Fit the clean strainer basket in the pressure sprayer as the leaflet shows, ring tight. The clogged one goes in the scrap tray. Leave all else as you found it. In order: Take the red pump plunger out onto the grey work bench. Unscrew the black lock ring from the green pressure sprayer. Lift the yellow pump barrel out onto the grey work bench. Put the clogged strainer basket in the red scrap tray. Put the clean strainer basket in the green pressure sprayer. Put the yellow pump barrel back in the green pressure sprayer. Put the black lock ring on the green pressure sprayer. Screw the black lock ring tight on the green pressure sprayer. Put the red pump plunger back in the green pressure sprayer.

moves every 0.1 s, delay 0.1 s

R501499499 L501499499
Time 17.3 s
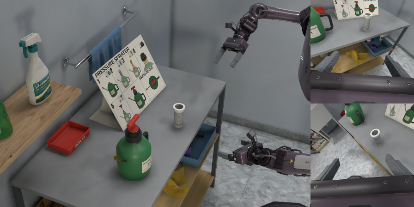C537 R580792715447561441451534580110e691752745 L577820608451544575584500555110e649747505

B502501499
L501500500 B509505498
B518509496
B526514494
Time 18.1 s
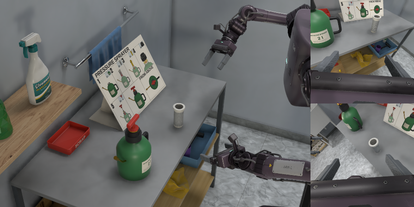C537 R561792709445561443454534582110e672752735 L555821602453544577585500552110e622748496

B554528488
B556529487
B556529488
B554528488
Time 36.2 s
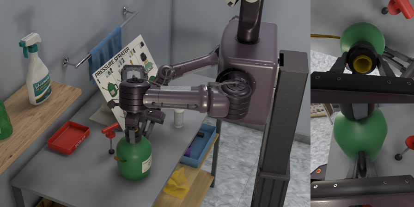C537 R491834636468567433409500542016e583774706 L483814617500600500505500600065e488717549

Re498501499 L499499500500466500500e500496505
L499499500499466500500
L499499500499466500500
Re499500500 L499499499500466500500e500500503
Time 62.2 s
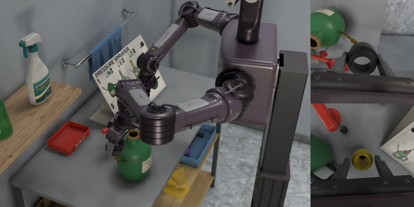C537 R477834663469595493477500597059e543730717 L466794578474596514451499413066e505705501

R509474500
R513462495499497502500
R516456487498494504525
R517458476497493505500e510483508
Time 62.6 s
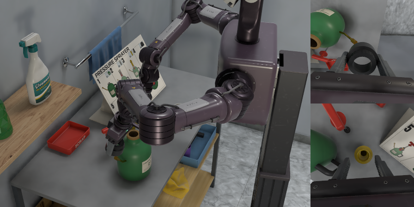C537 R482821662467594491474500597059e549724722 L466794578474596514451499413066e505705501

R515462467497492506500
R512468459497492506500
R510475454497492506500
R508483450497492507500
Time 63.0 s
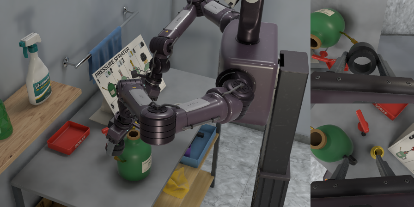C537 R488805646460590482463502593079e548720721 L466794578474596514451499413066e505705501

R504490449497492507500
R498501452498493506500
R493511459498494506500e474512477
R489518470498495505500e482513482
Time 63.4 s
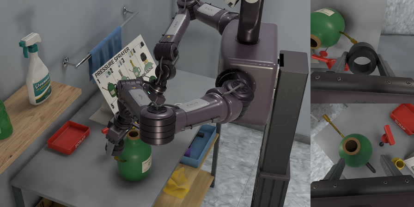C537 R488803625454585474452501588084e536724712 L466794578474596514451499413066e505705501

R488521482499497503500e488514487
R490519492e493513491
R493514497e495507494
R497507499e497503496
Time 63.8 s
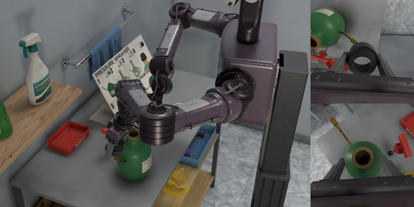C537 R482812617452583472449500586084e532728707 L466794578474596514451499413066e505705501

hold
hold
R501499501500500501460
R501499501500500501460
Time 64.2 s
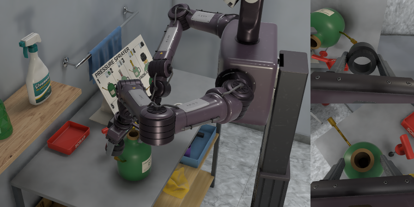C537 R482813617452583472449500586084e532729707 L466794578474596514451499413066e505705501

R501500500500500500460
hold
hold
R502499501500500500460
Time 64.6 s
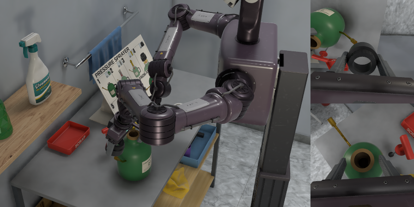C537 R482813617452583472449500586063e531729707 L466794578474596514451499413066e505705501

R502499501500500500460
R501499500500500500490
R501499500500500500490
R501495500500500500490
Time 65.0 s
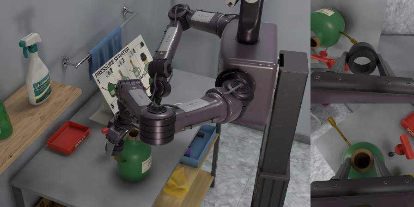C537 R482813617452583472449500586053e531729707 L466794578474596514451499413066e505705501

R501488500
R501479500
R502470501
R502463501
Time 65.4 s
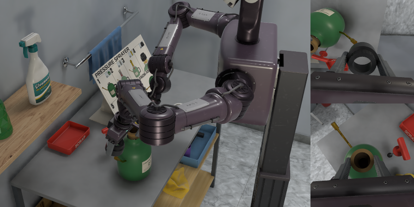C537 R482804617452583472449500586053e532725708 L466794578474596514451499413066e505705501

R501459500
R501462500
R501468500e499481499
R497474505500501500500e501485502
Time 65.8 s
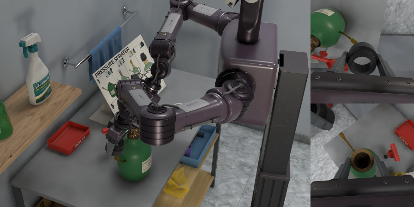C537 R482788617452583472449500586053e532716708 L466794578474596514451499413066e505705501

R490480513500503499500e504488504
R482486524500507499500
R473491534500510499500
R468496539500511498500
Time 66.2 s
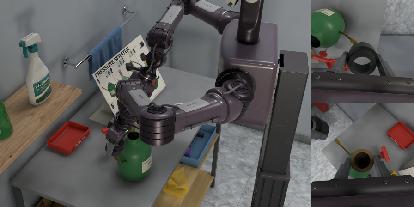C537 R474782627451584477458501591053e535712711 L466794578474596514451499413066e505705501

R465501541501512498500
R464505539501512499500
R464508537501513500500
R464512535501513500500
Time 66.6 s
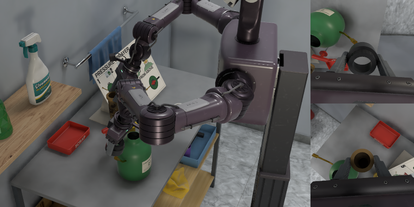C537 R457784644450585487476500597053e536713713 L466794578474596514451499413066e505705501

R463516532501513500500e490505490
R463519530501513501500e485505487
R462521528501514501500
R463525525500514501500
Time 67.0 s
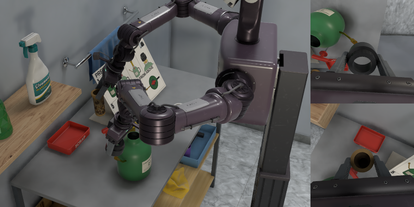C537 R440793658448586498496499600053e531716708 L466794578474596514451499413066e505705501

R463528521500513502500
R464530519500512503500
R465532517501512503500
R468533514501511502500
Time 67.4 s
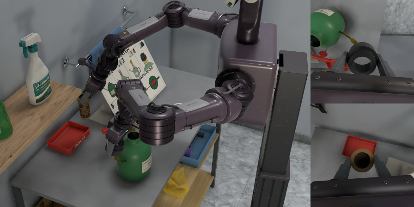C537 R423807668447584509516499599053e523724697 L466794578474596514451499413066e505705501

R473532511500510502500
R481529507500507503500
R491524504501504503500
R498514501500502502500
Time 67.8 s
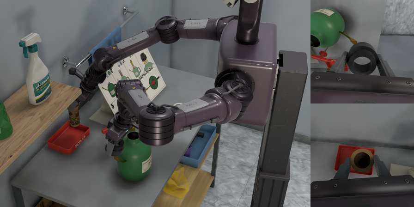C537 R413820672446583515527499596053e518733684 L466794578474596514451499413066e505705501

R501505499
R502500500500501500500
hold
hold
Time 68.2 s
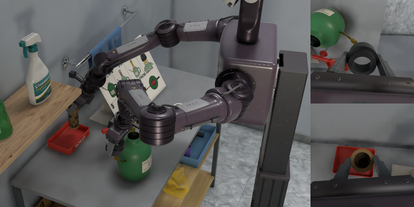C537 R413821672446583516528500596053e518734683 L466794578474596514451499413066e505705501

R503505496
R504513492
R504519492
R503520497
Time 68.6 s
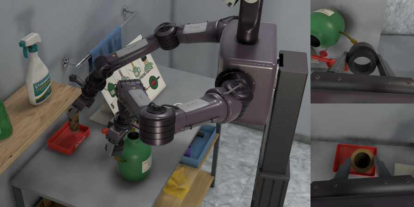C537 R414827669446583516528500596053e517738679 L466794578474596514451499413066e505705501

R503518499
R503513501
R503507500
hold
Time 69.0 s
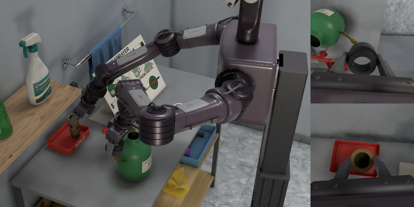C537 R414833669446583516528500596053e517742676 L466794578474596514451499413066e505705501

hold
hold
R502499501
hold
R503499500500499500526
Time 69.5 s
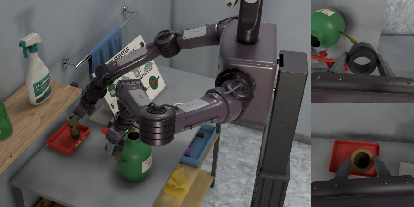C537 R414833669446583516528500596053e517742675 L466794578474596514451499413066e505705501

hold
hold
R502499501
hold
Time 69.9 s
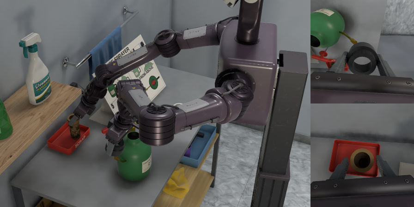C537 R414834669446583516527500596079e517742676 L466794578474596514451499413066e505705501

hold
R504496500
R510488499500501500500
R518480498
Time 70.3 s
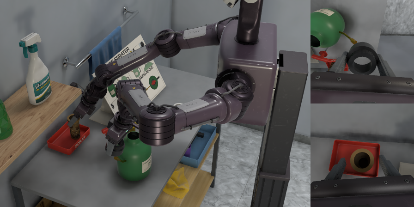C537 R415833668446583516527500596079e518740679 L466794578474596514451500413066e505705501

R530476499498503499500
R541476501497505497505
R546476502497505497500e515485534
R549478502497506497500e517486531
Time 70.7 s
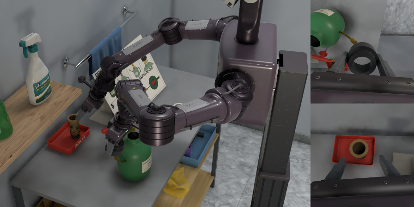C537 R429823668449584516532501595079e524733697 L466794578474596514451500413066e505705501

R551480503497507496500
R551481503497507496500
R552482504497507496500
R553483505498507495500
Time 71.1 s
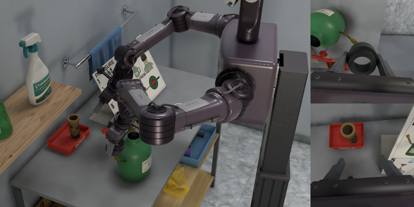C537 R451814669454587517542504591084e534729710 L466794578474596514451499413066e505705501

R553485505498508495500
R553486505497508496500
R553488506498508496500e516486515
R554489507498508495500e513474512
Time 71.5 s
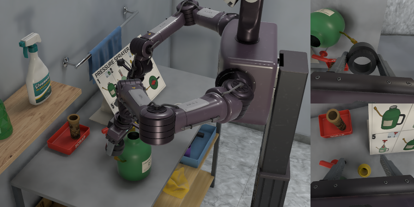C537 R474807671461590518552505585084e543725718 L466794578474596514451499413066e505705501

R555492508498508495500e515473512
R555495509498509496500e517475511
R555499510498509496500e517475509
R555502512499508495500e521486510
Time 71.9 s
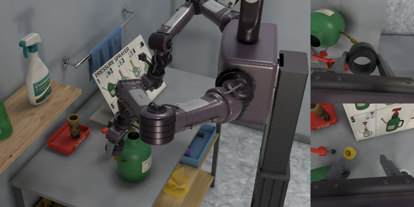C537 R497804675468593520562505578084e552713723 L466794578474596514451499413066e505705501

R554507514499508495500e527499512
R552513515499508496500e532508513
R548520517499507497500
R543525518499507497500
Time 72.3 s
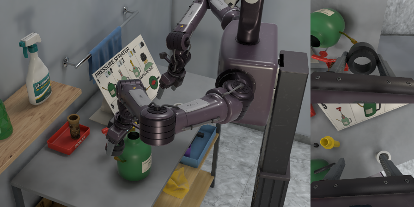C537 R520808681476595521571502570084e567716729 L466794578474596514451499413066e505705501

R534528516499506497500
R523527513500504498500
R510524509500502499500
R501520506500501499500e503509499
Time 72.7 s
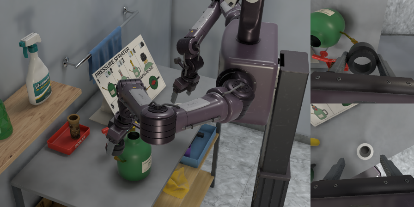C537 R533820688481596522576500565084e579720731 L467794578474596514451499413066e505705501

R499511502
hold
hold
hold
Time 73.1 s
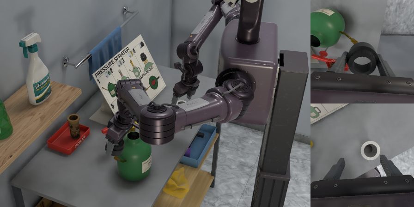C537 R533824689482596522577500564084e579722731 L466794578474596514451499413066e505705501

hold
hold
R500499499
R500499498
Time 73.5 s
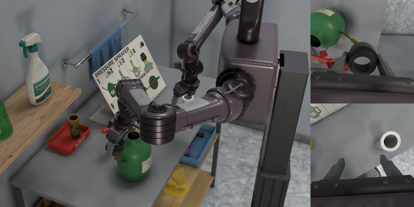C537 R533824689482596522577500564084e579722731 L466794578474596514451499413066e505705501

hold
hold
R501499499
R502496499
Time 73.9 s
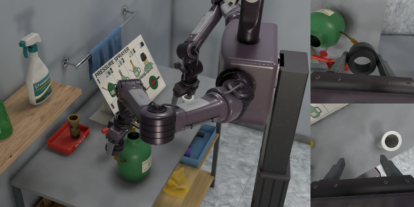C537 R532824688482596522577500564084e578722731 L466794578474596514451499413066e505705501

R502492499500501500500
R504491501499506500500
R506492504499510500500
R508495509499514499500
